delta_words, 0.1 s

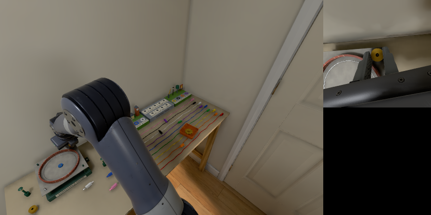R -433 559 433, -38 88 28, 58 -1 82, 24. Base. Camera 1428, 0 62 79, 100 0 0

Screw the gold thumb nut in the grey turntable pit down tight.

R left 2 down 1 cw 17 close 10 B500500500
